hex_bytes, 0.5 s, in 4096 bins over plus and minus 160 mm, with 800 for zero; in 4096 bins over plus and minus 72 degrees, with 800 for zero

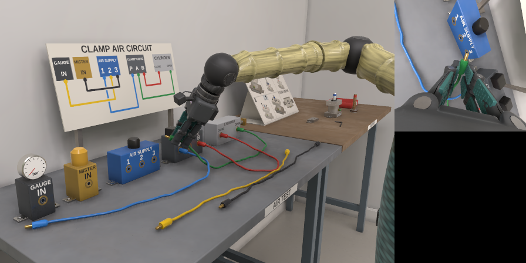R -46 262 959, -46 85 27, -13 -36 92, 15. Camera 377, 0 25 97, 100 0 0

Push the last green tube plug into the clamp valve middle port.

465B227857B47A9B44FFF
